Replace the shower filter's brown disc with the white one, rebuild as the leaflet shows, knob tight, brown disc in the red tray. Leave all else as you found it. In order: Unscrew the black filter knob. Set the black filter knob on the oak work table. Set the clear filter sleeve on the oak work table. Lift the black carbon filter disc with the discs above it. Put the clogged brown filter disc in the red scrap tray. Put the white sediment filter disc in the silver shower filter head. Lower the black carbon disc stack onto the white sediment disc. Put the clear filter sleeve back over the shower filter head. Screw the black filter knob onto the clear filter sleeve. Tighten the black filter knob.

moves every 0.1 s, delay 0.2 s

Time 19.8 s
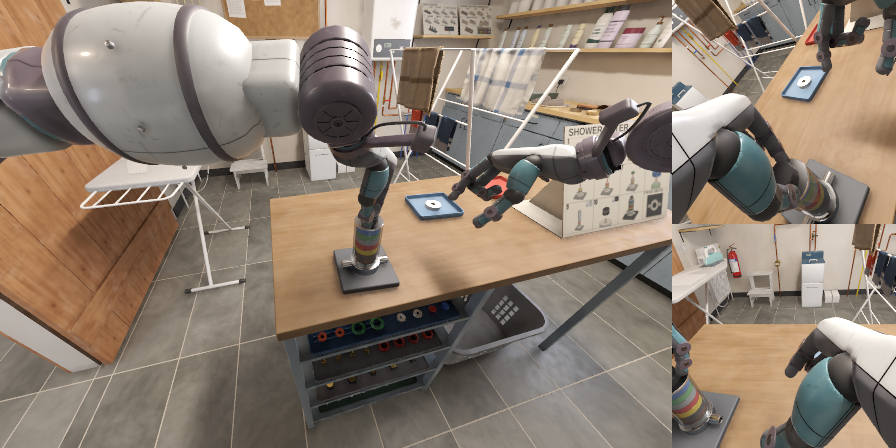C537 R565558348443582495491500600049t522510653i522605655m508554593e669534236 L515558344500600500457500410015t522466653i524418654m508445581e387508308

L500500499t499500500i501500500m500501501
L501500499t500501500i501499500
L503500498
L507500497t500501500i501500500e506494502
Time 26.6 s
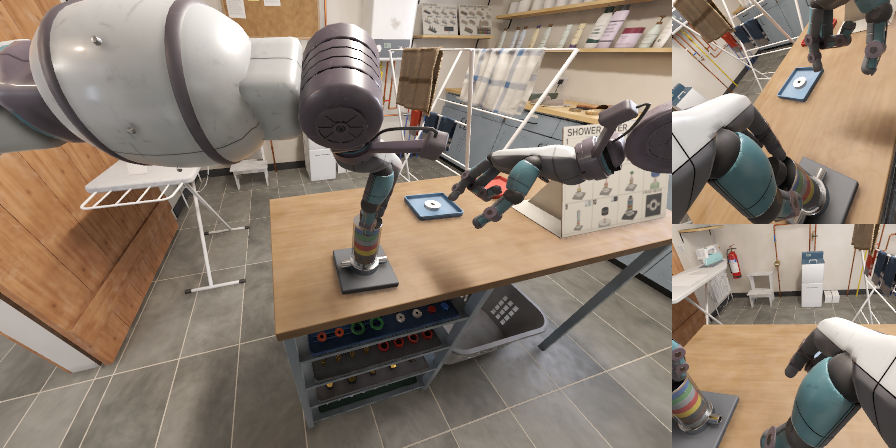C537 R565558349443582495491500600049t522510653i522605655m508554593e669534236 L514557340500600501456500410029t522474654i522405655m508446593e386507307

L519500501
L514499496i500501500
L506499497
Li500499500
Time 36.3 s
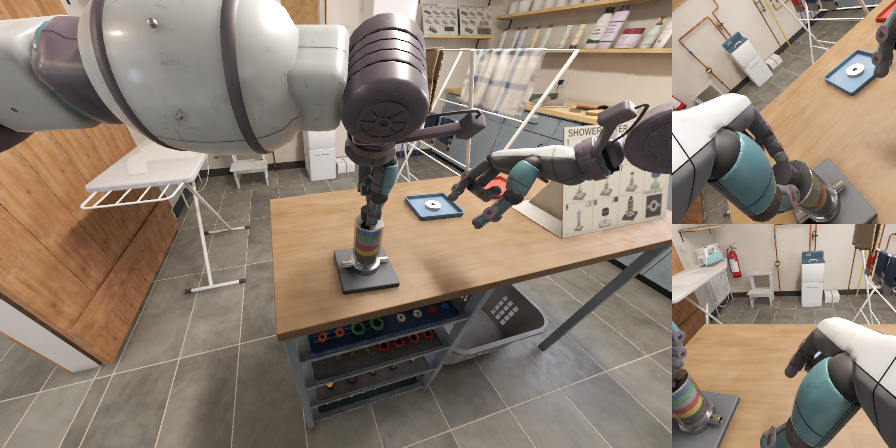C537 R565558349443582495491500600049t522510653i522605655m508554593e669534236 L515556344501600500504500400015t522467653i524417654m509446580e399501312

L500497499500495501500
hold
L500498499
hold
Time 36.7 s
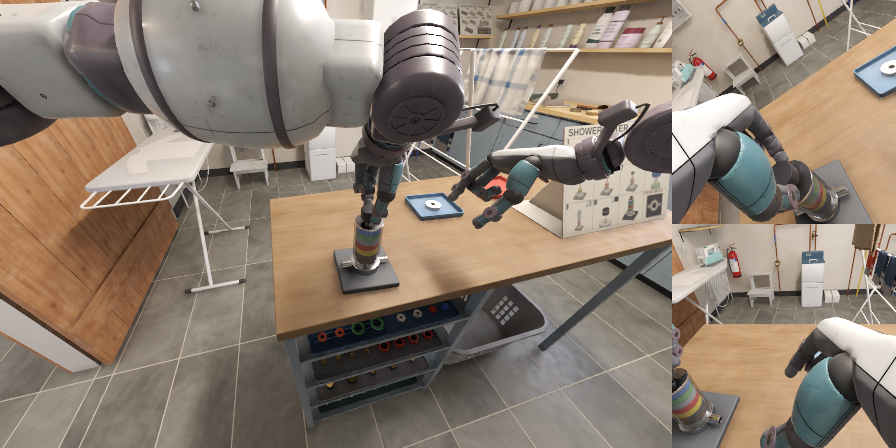C537 R565558348443582495491500600049t522510653i522605655m508554593e669534236 L515556344501600500524499403015t522466653i524417654m509444579e406498313

hold
hold
R495499500 L500494501
R487498499 L498487502
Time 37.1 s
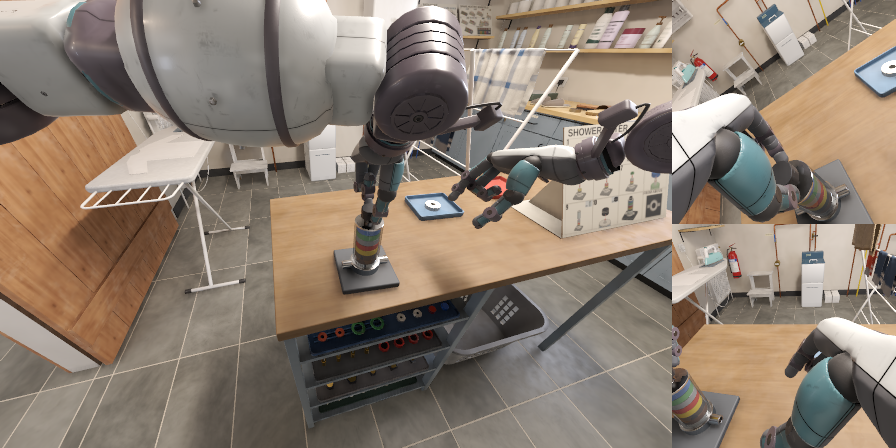C537 R565558348443582495491500600049t522510653i522605655m508554593e669534236 L515555344500600500524500403015t522466653i524417654m509444579e406497313

R475495497 L491481508500502500500
R464493496 L482481517500505500500
R453490496 L471489527500507500500e466503487
R448491496e489501538 L464501534500509500500e461511486
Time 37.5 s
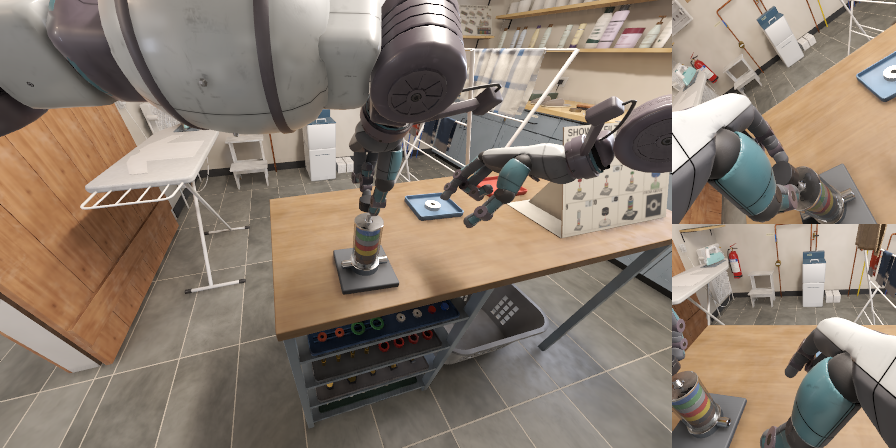C537 R559557348443582495491500600049t522510653i522605655m508554593e668535239 L513550346500600500523500403015t522466653i524417654m509444579e404496312

R451495496 L462518536500511500500e459522487
R459501496 L465530533500512499500e462528488
R475508497 L470539529500512499500
R488511498 L473542527500511499500
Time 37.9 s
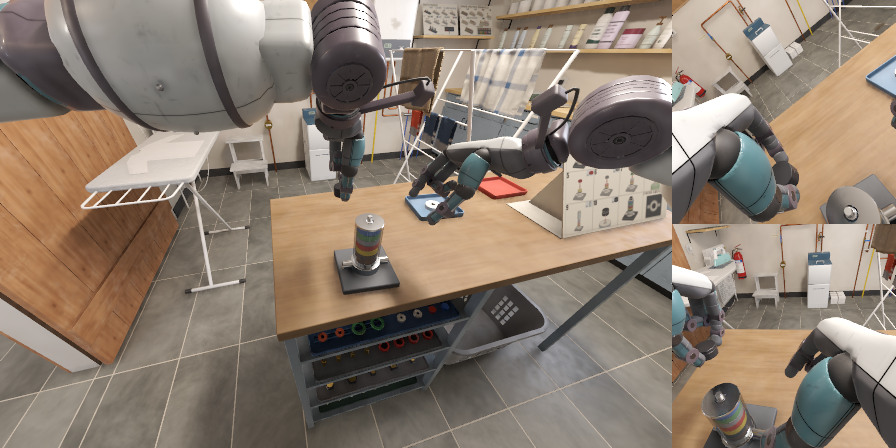C537 R540554346443582495491500600049t522510653i522605655m508554593e664536253 L500552359499600500509500400015t522466653i524417654m509444579e391500307

L473544525500511500500
R500503500 L473544525501511500500e474531489
L473544525501511499500t502488498i501514497e477526488
L474545525500510499500
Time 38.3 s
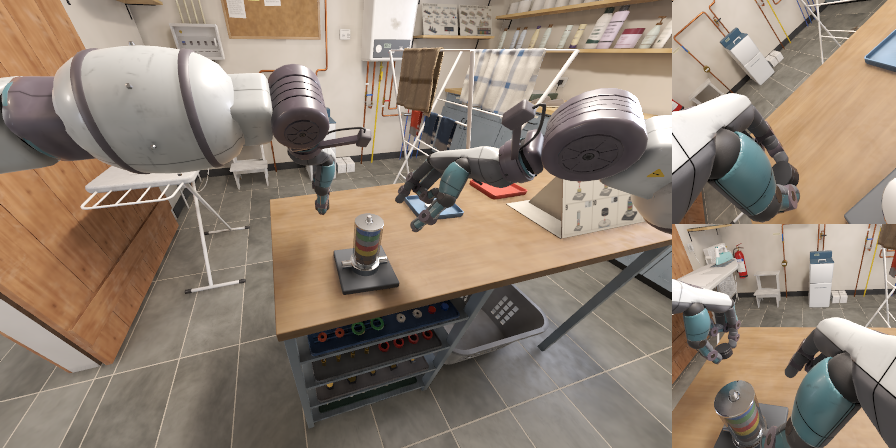C537 R535558345443582495491500600049t522510653i522605655m508554593e662537258 L488569370499600499494499400015t522466653i524417654m509444579e379513303

L478543520500510499500
L486541514500509499500
L493535507501507499500e493519496
L498528502501505500500e495512497
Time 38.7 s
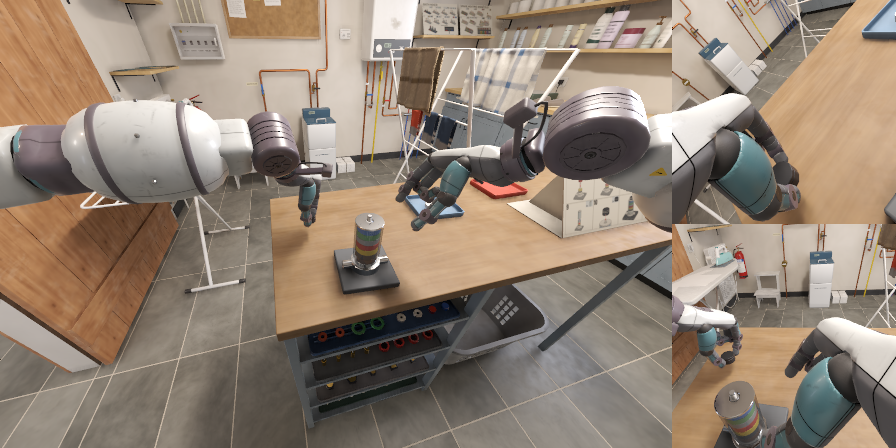C537 R535557345443582495491500600049t522510653i522605655m508554593e662537258 L479585378500600499480499402016t522467653i523418655m509444579e371523299

L500518499501503500500
L500511499
hold
L500503500
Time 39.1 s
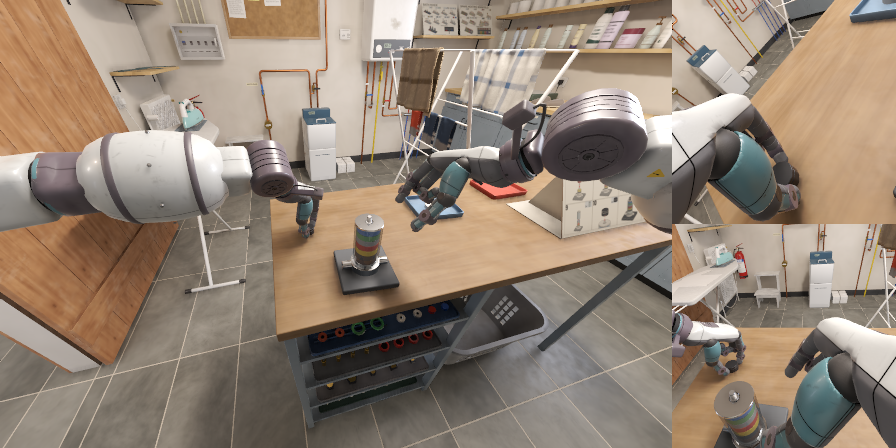C537 R535558346443582495491500600049t522510653i522605655m508554593e662537258 L478596380500600500474500404016t522467653i523418655m509444579e369529298

hold
hold
R496502500
R492504500
R485508499
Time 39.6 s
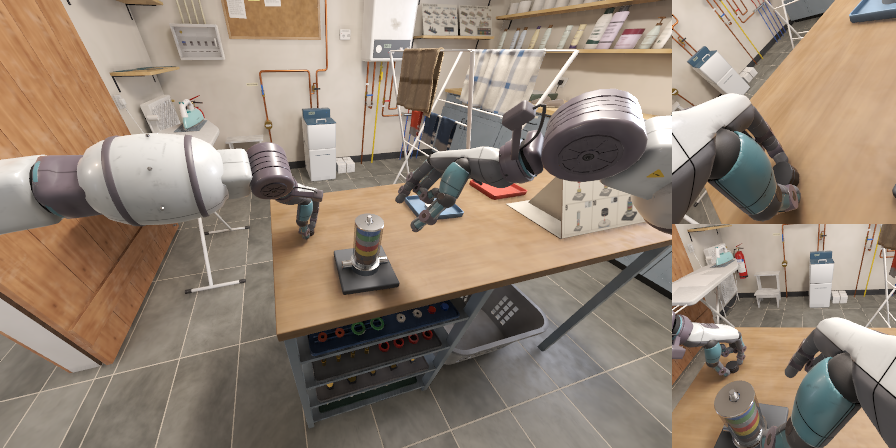C537 R535558346443582495491500600049t522510653i522605655m508554593e662537258 L478596380500600501474501404016t522467653i523418655m509444579e369530298

R479510498
R475512496
R474512496
R475512497
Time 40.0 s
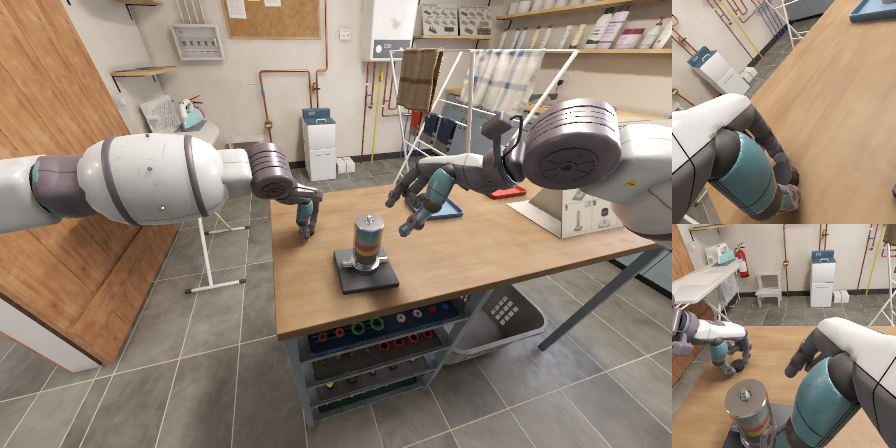C537 R528561345443582495491500600049t522510653i522605655m508554593e660539262 L478596380500600501474501404016t522467653i523418655m509444579e369530298

R476511497
R481509498
R487506498
R495503500
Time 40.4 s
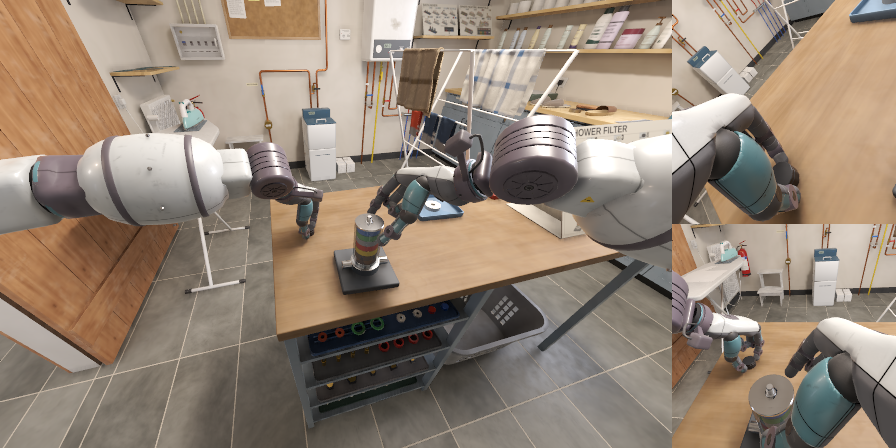C537 R519565343443582495491500600049t522510653i522605655m508554593e656542270 L478596380500600501474501404016t522467653i523418655m509444579e369530298

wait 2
Lt501486497
hold
R499501500t500504500i500496500 Lt500493499i501507499
Rt500505500i500495500 L500502500t500501500i500501500
R498501500t500505500i500495500 L500501500i500499500
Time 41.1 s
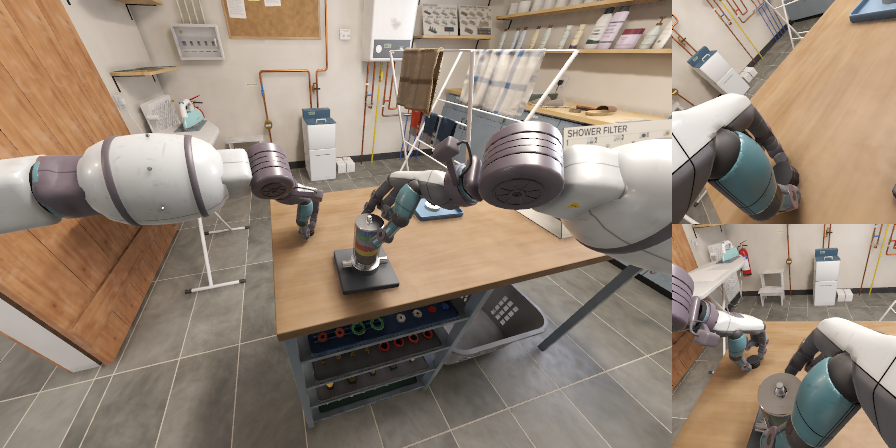C537 R516566343443582495491500600049t522510653i522605655m508554593e654543273 L478596380500600501474501404016t522467653i523418655m509444579e369530298

Rt500504500i500495500
Rt500504500i500495500 Lt500500499i500498500
Rt500504500i500495500
Rt500504500i500501500 Lt500504500i499494500m500500501
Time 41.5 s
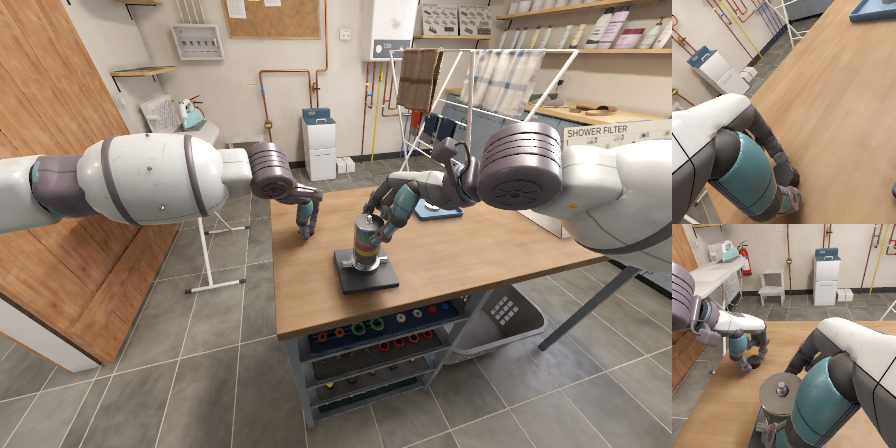C537 R516567343443582495491500600041t522516653i522600655m508554593e654543274 L478596380500600500474500404019t522470654i523417655m509444579e369530298

Rt500504500i500501500 Lt500508500i498489500m500501506
Rt500504500 Lt500511500i498484499m500502509
Rt500504500 Lt500510500i499482499m500502509
Rt500500499i500499500 L500497500i499486499m500500507
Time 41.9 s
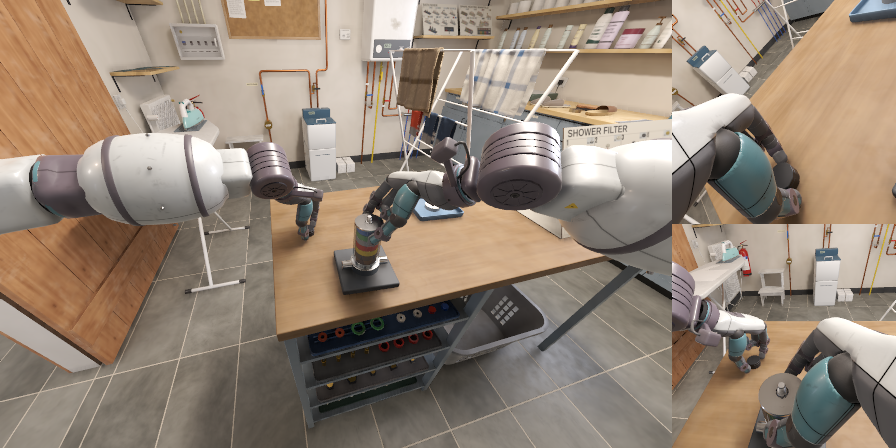C537 R516567343443582495491500600036t522520653i522599655m508554593e654543274 L478596380500600500474500404024t522473653i522413654m509445581e369530298

Rt500505499i500493499m500500498 L500491500i500493500m500499505
Rt500510499i501488499m500499496 L501481499i500503501
Rt501514498i502486498 L502471496500500499500i501506501e499485498
Ri502487499m500500496e502497499 L505469490499499495500i500506501
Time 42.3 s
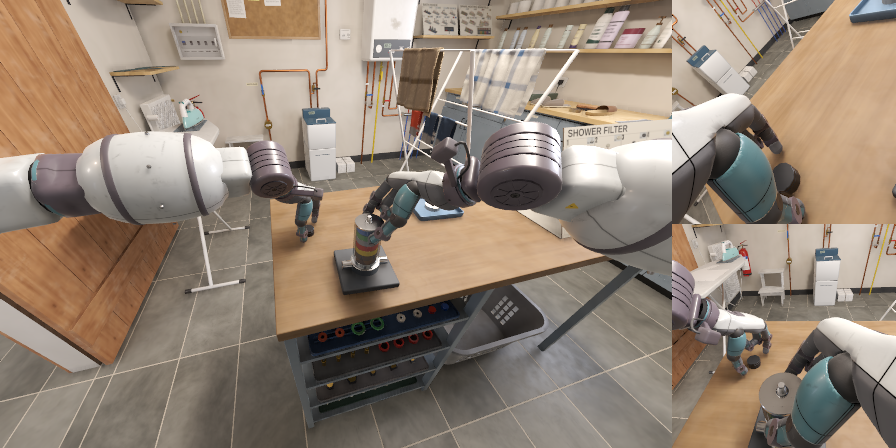C537 R516567343443582495491500600034t521522653i521598655m508555593e654543273 L478595380500600500474500404042t522483653i521394654m509446591e369529298

Rt501515498i502486499m500500496 L507476484498497488500i500503500
Rt501514498m500500496 L509485478497495483500
Rm500500496 L510489476497495481500
R500496500m500500496 L512489474497495481500
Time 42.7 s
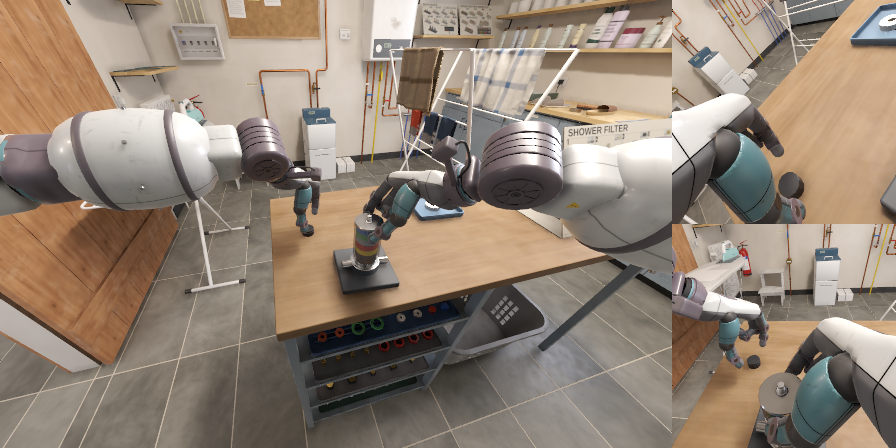C537 R516566343443582495491500600032t522523653i522597655m508554587e654542273 L480583375510599499476501403040t522483653i521401655m509445592e364527294

R500491500 L512489473497496481500e482512482
R500481500m500500496 L512489472497496481500e482511481
R500471500 L512489472497495481500
R500463500 L513489472497495481500
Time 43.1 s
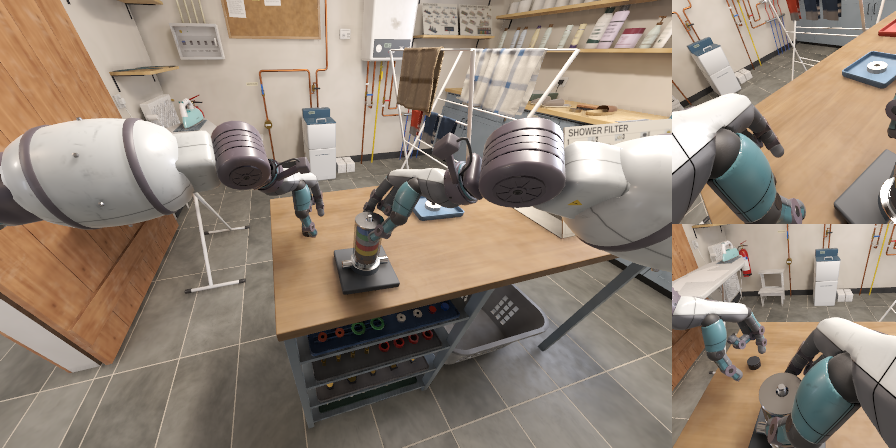C537 R516565343443582495491500600032t521523653i522597655m508554582e654542273 L485578366532595497483503402040t522483653i521401654m509445592e359531289

R500462500m500502498 L513490472496495481500
R500462499 L513489473497496481500
R500462500 L513490473497496481500e487518483
R500461500 L513493475497496482500e490517486
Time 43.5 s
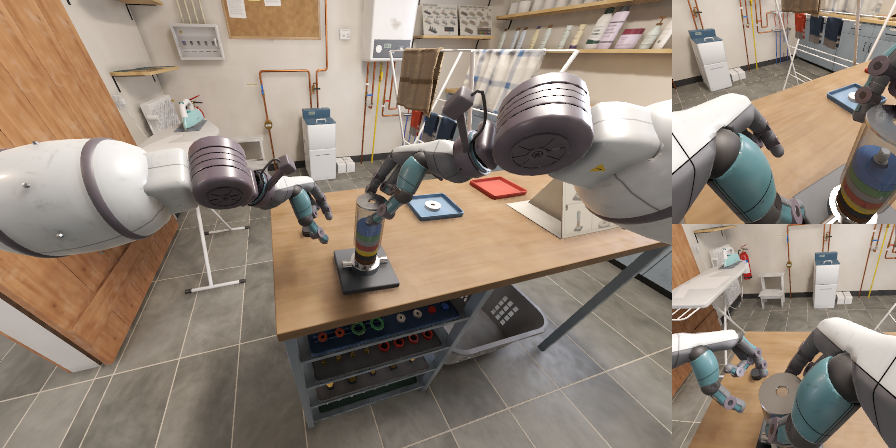C537 R516552343443582495491500600032t521523653i522597655m508555579e653538276 L491574355555583497490502400040t522483653i521401654m509445592e353537282

R500461500e494482508 L511499479497496485500
R506464501 L509505486498498490500
R517468503 L508510493499499495500
R532482506500499500500 L506510497500500498500
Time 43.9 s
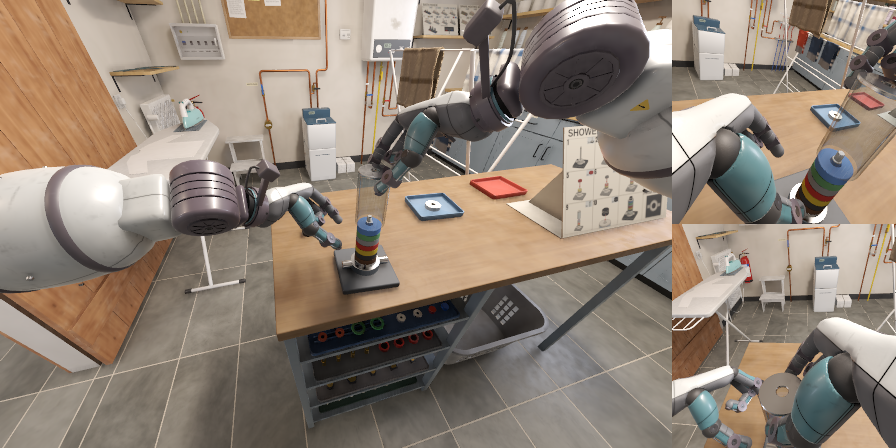C537 R516537343443582495491500600033t521523653i522597655m508556578e651532279 L497570345573568498497500400040t522483653i521401654m509445592e349543277

R546498509
R548519509
R542535507499499501500e522513458
R533546506e518510461
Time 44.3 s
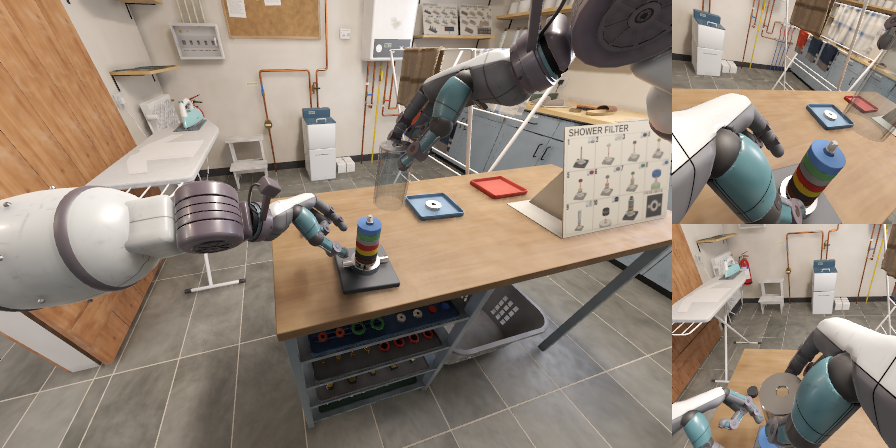C537 R527529345443582495490500599033t521523653i522597655m508556578e655530272 L500573343577564498497500400040t522483653i521401654m509445592e349548276

R529550506500499500500
R528551506
R529552506500499500500
R527549506
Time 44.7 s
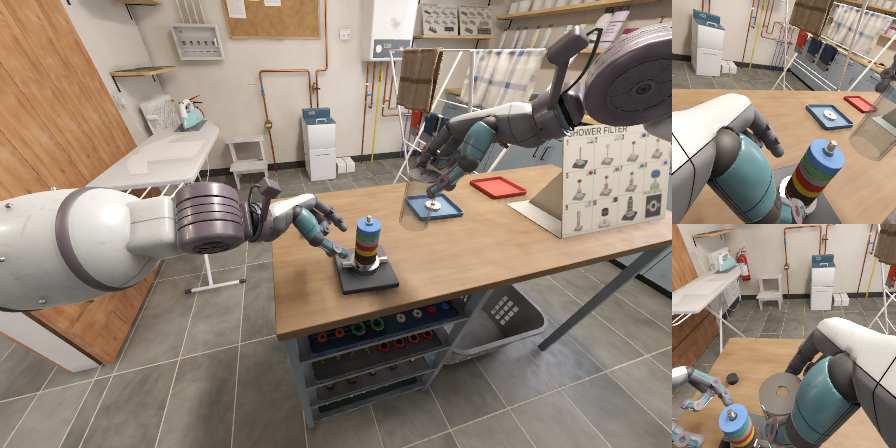C537 R542546348443582493489500599033t521523653i522597655m508556578e663535256 L500573343577564498497500400040t522483653i521401654m509445592e349548276

R521547504500499500500
R512540502
R505532501
R501523501
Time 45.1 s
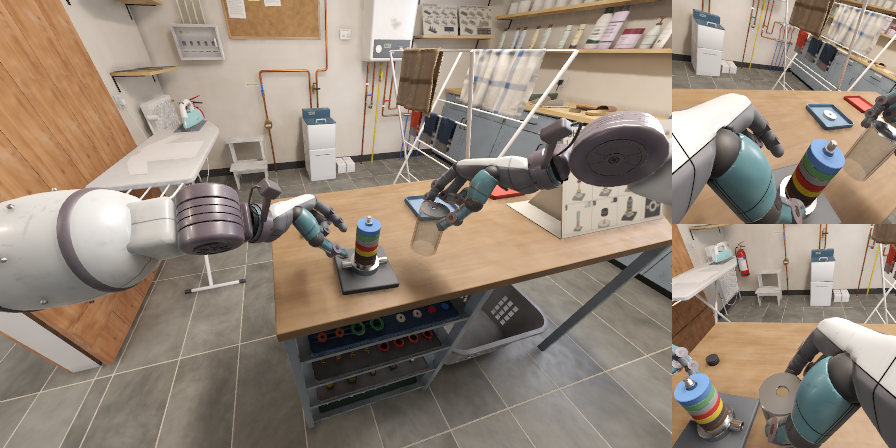C537 R552566350443582492487500599033t521523653i522597655m508556578e666538246 L499574343577564498497500400040t522483653i521401654m509445592e349548276

R500515500
R500507500
hold
hold
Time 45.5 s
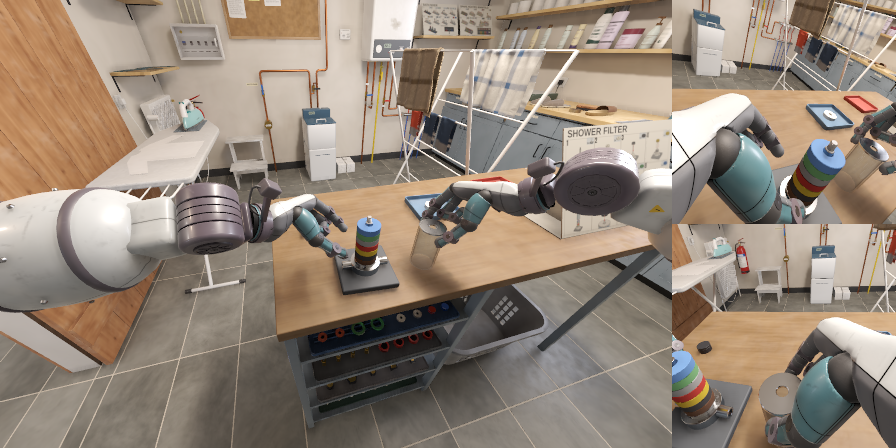C537 R553576350443582492487500599033t521523653i522597655m508556578e667540244 L500574343577564498497500400040t522483653i521401654m509445592e349548276

hold
L504503502
L508506503
L515510504
L520514504
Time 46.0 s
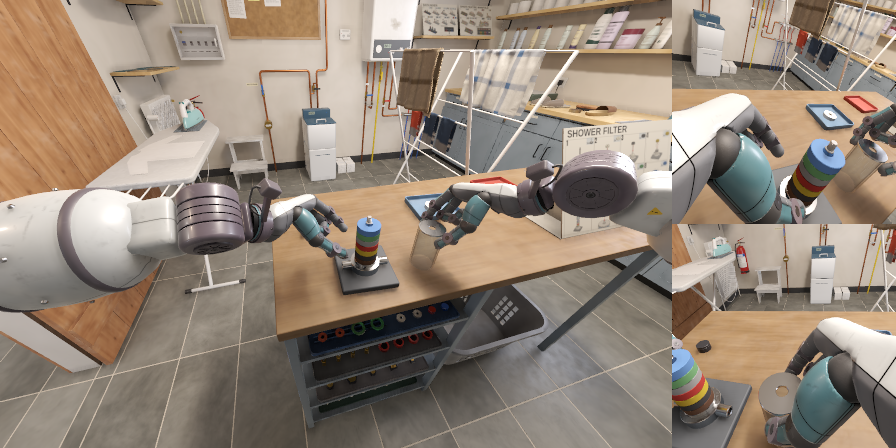C537 R553576350443582493487500599033t522523653i522597655m508556578e667540244 L500574343577564498497500400040t522483653i521401654m509445592e350548277

L523516503
Rt502514498 L523516501e518515518
Re500498500 L519513500e514511514
L513509500
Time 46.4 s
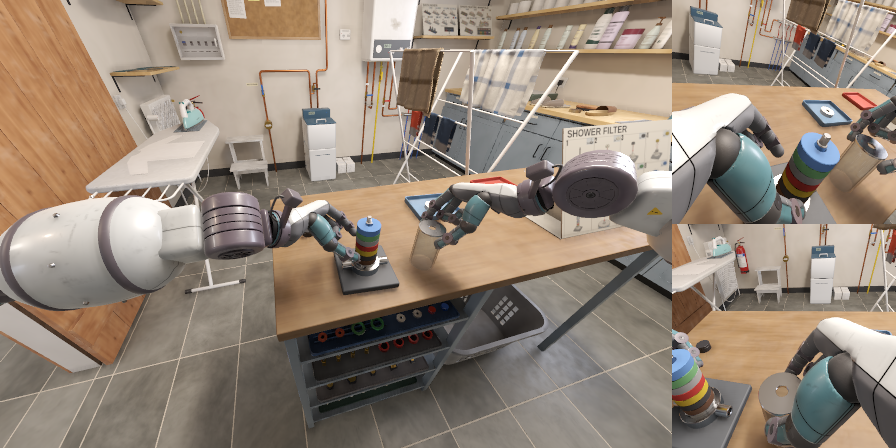C537 R553576350443582493487500599033t522523653i522597655m508556578e667540244 L507579345577564498497500400040t522483653i521401654m509445592e355553282

R500501500
hold
L500500499
hold
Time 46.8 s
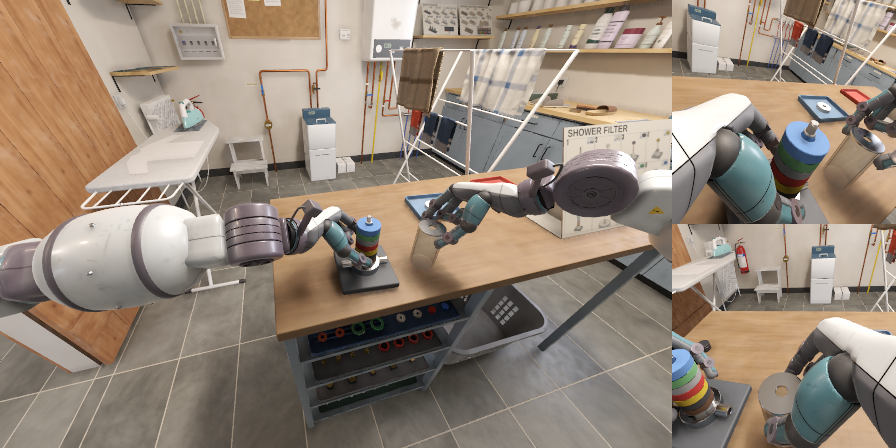C537 R553576350443582493487500599033t522523653i522597655m508556578e667539244 L513582345577564498497500400040t522483653i521401654m509445592e359556286

hold
Rt500507499i500493499 Lt499497500i500504500
R500500500t499500500i500499500 L501501500t499496500i500505500
Rt500499500i500501500 Lt500496500
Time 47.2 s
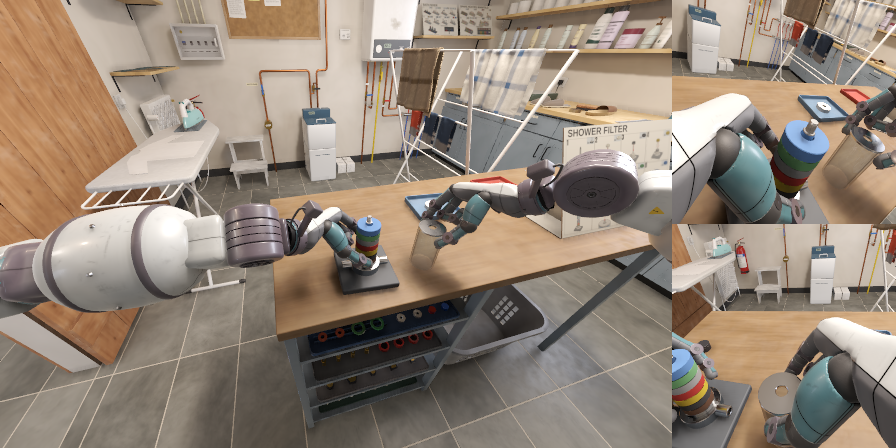C537 R553576350443582493487500599033t522523653i522597655m508556578e667539244 L513582344577564498497500400039t522483653i521402654m509445592e359557287

R501499500 Lt500496500i500505500
R505497501t500499500i500501500 Lt500496500i500505500
R512495502t500499500i500501500 Lt500496500
R523491503t500495500i500505500m500500501 L500500500t500496500i500504500
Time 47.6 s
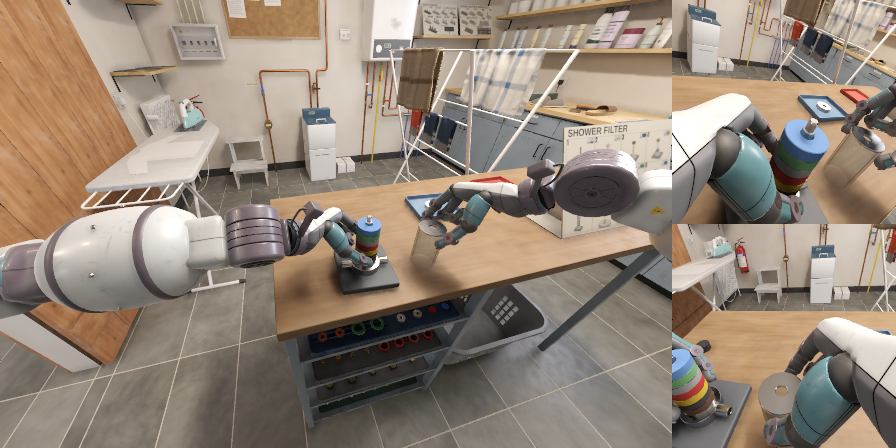C537 R554576350443582493487500599036t522521653i522599655m508556578e667539244 L513583344577564498497500400031t521478653i522408655m509445592e360557287

R531487503t500490500i500508500m500499506 Lt500496500i500505500
R532480504t499491500i499506500m500500507 Lt500496500i500499500
R528475504i499502500m500500507 Lt501490498i501510498m500500499
R517477502m500500507 Lt502478495i503522494m500501496
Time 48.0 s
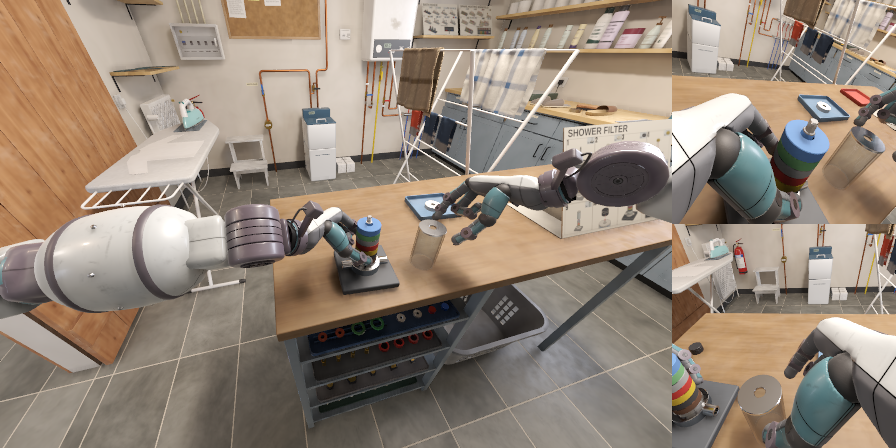C537 R563572351443582493487500599045t522514653i522605655m508555582e668538240 L513583344577564498497500400027t521475653i522411655m509445592e360557287

R508483501i500499500m500499506 Lt503469491i505533490
R501491500m500499505 Li505531491m500500496
Rm500499503 Lt503469491i505532490m500500496
Lm500500496
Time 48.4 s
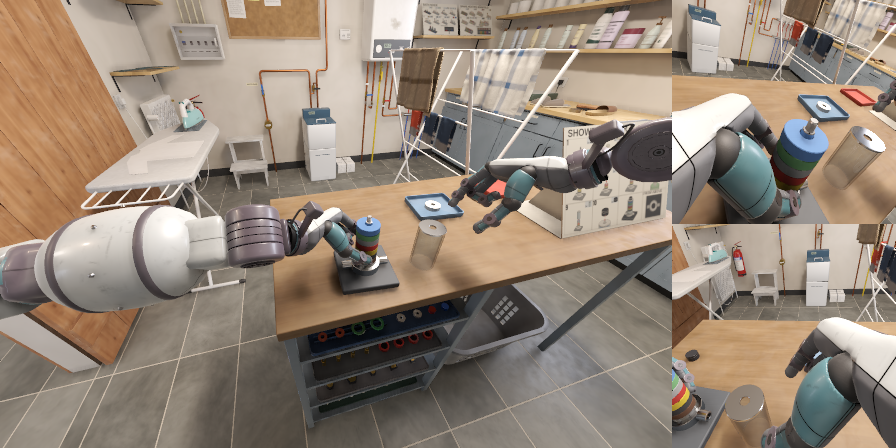C537 R569564352443582493487500599049t521511653i521606655m508555590e669536236 L513583344577564498497500400023t521473653i522412654m509446589e360557287

Rm500500501 L500499500m500500496
L500496500
L500492500m500500496
L500485500
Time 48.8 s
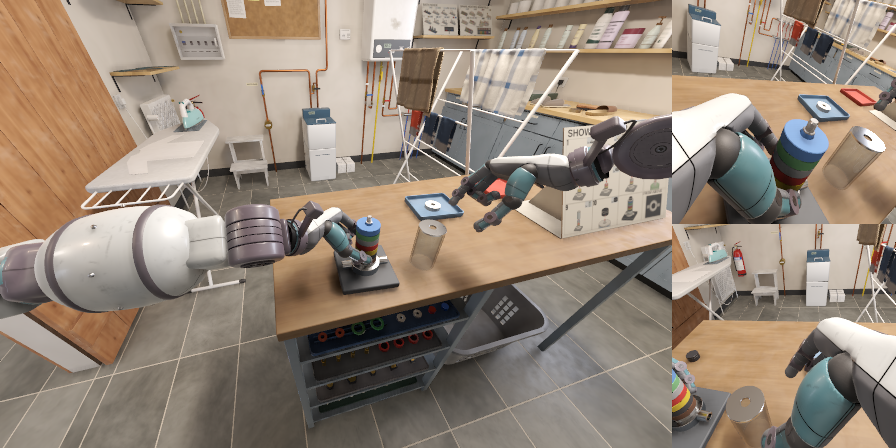C537 R569563352443582493487500599048t521511653i521605655m508554593e669536237 L513583344577564498497500400023t521473653i522412654m509446584e360557287

L500478500m500500497
L500472500m500499498e499481504
L500470500e501478505
L500471500e500480504
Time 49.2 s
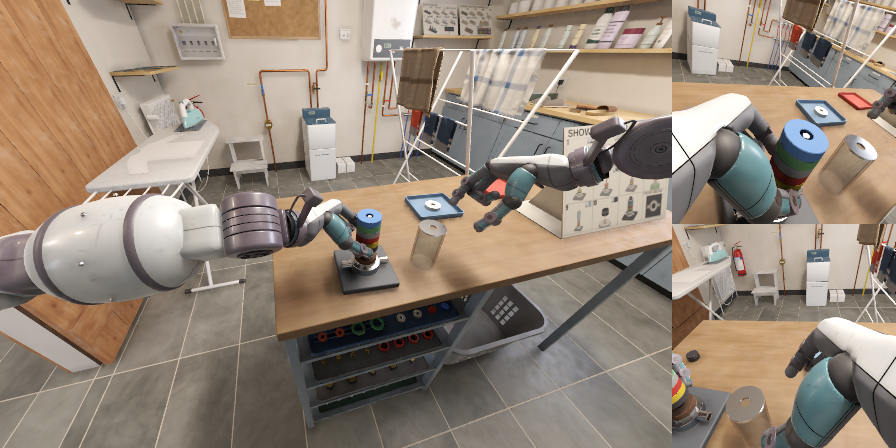C537 R569563352443582493487500599048t521511653i521605655m508554593e669536237 L513576344577564498497500400023t521473653i522412654m509446580e360554287

L500474500e500484503
L500481500e500488502
L500487500
L500494500
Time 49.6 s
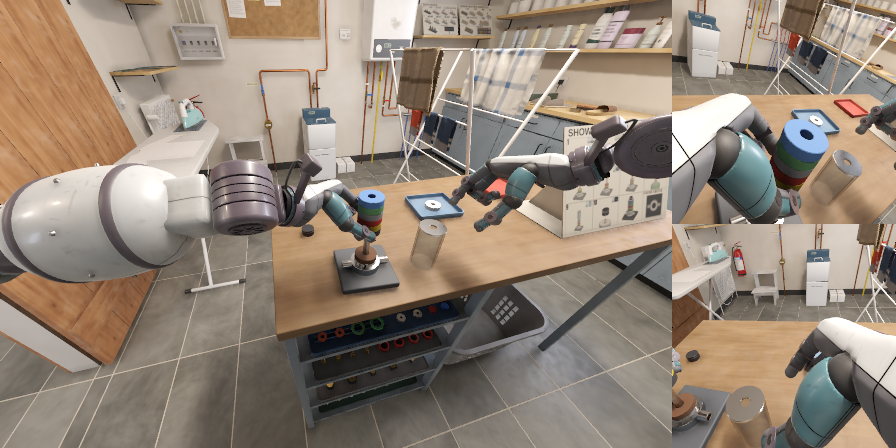C537 R569563352443582493487500599048t521511653i521605655m508554593e669536237 L513565344577564498497500400024t521473653i522412654m509445579e360546289

hold
hold
R494501499t500502500i500499500 L499495500
R487502498t500505500i500496500 L499490500
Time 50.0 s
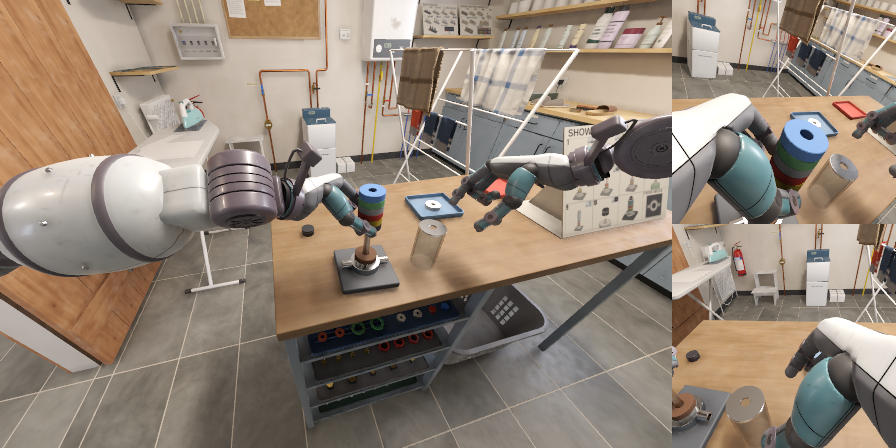C537 R569563352443582493487500599048t521511653i521605655m508554593e669536237 L513563344577564498497500400024t521473653i522412654m509445579e360544289

R473505495i500496500 L500480500
R461507493500501500500t500505500i500496500 L499474500
R451509491t500502500e494504525 L491471497e493480494
R447509490500502500500t501513499i502487499m500500497 L480475493500501500500
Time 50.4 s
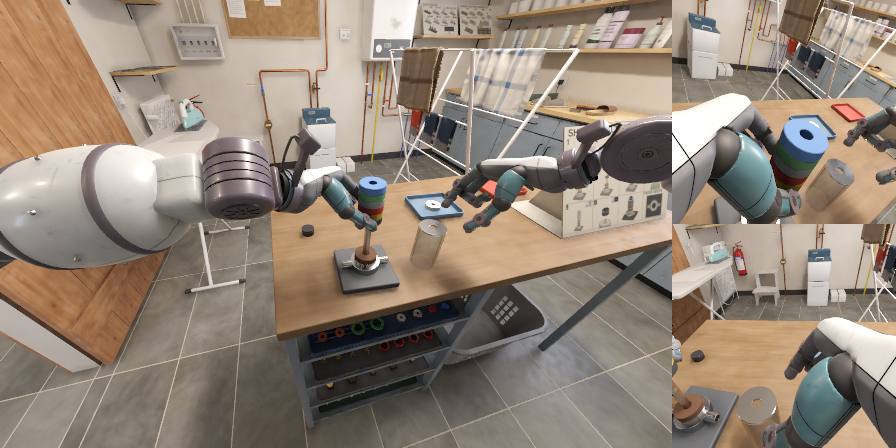C537 R562564351443582493487500599043t521515653i521602655m508554593e668536239 L513558344577564498497500400024t521473653i522412654m509445579e360543289

R444509489t500501500i500498500m500500501 L470490488500503500500
R444510489500502500500m500500501 L465506485500504500500
R449513491 L468524487500504500500e473509464
R458515493 L475534490500504500500e477513468
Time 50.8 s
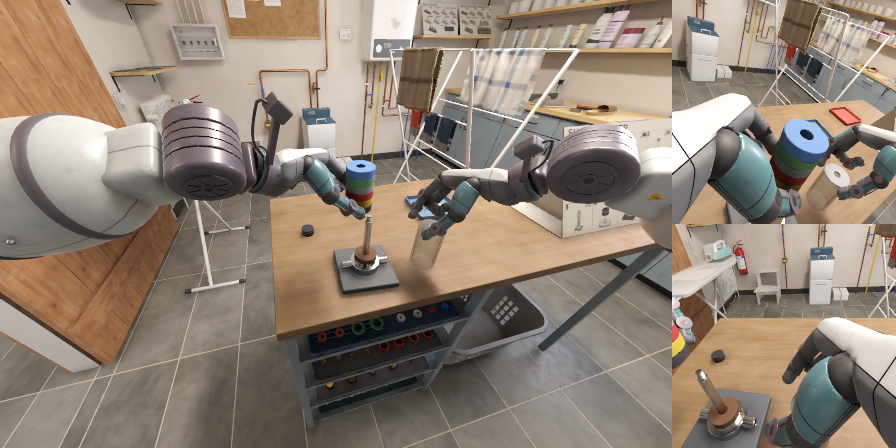C537 R541568347443582494489500599033t522522653i522595655m508554592e665539250 L505551341576564496495500400024t521473653i522412654m509445579e354537284

R474517496 L481541492499504500500e482515473
R488515498t500499500 L482542493499504500500e485516475
R497509499 L482542493500504500500e487515476
R499503499 L482541492500504500500e487513476
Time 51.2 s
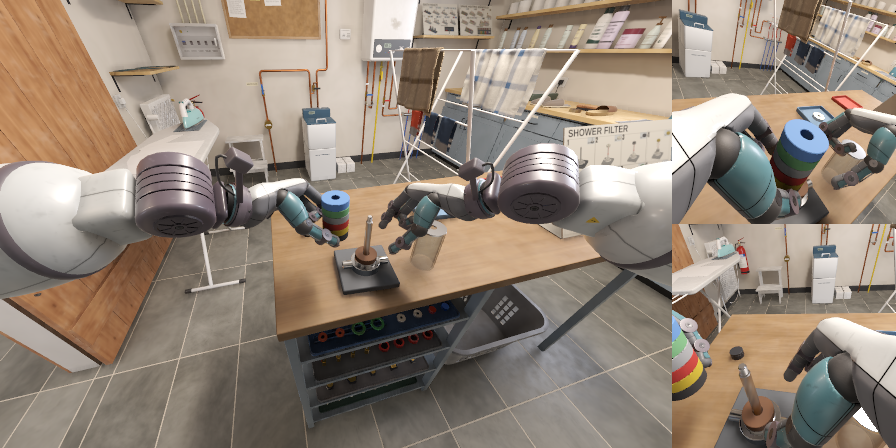C537 R526574344443582494490500600038t521518653i521599655m508554593e660543263 L495565337576564492490500400024t521473653i522412654m509445579e345542271

L482541492500503500500e490512478
L484540494500503500500e491510481
L488538496
L494533497499501500500
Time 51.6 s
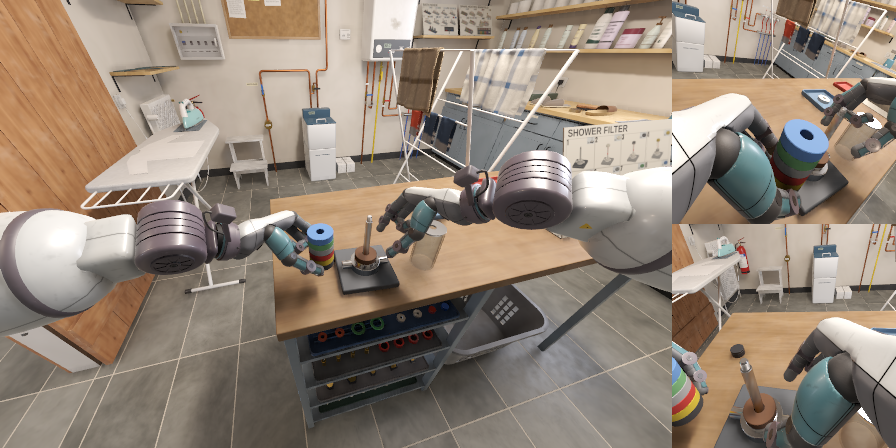C537 R526576344443582494490500600039t521517653i521599655m508554593e659544263 L487581334576565489485500401024t521473653i522412654m509445579e340547262

L497523498
L499515499
hold
L500502500
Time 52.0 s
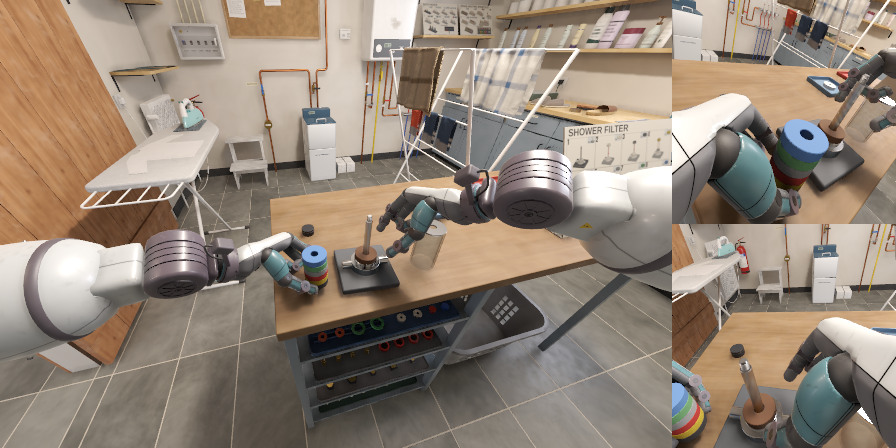C537 R526575344443582494490500600039t521517653i521599655m508554593e659544263 L485593333576564487484500401024t521473653i522412654m509445579e339552257

hold
hold
R498503500
R495506499
R489511498 L500500500
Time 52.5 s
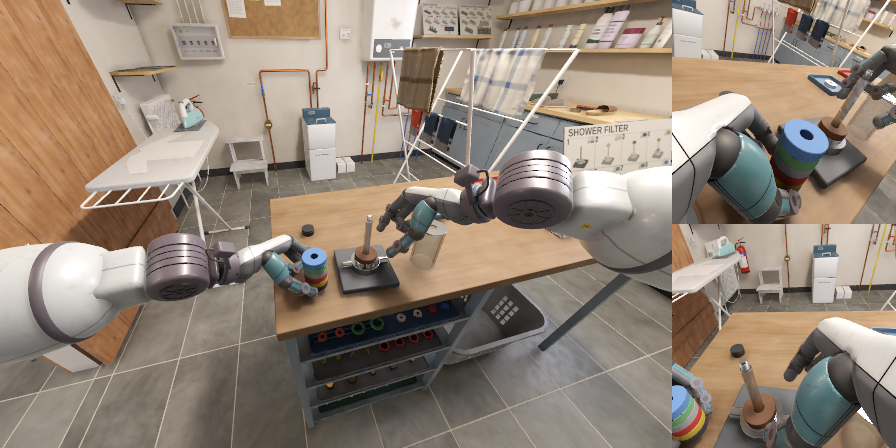C537 R526575344443582494490500600039t521517653i521599655m508554593e659544263 L485594333575564487484499401024t521473653i522412654m509445579e339552257

R485515498
R482518497
R483518497
R487513498
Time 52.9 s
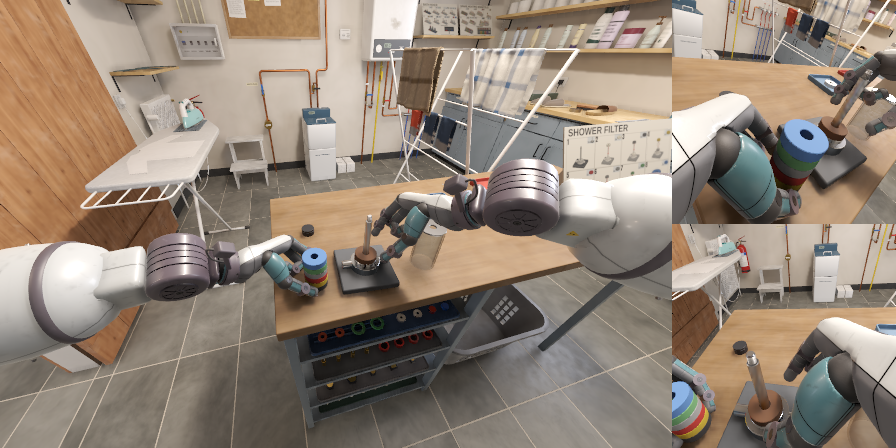C537 R522579344443582494490500600039t521517653i521599655m508554593e658547266 L485594333575564487484499401024t521473653i522412654m509445579e339552257

R491509499
hold
hold
hold
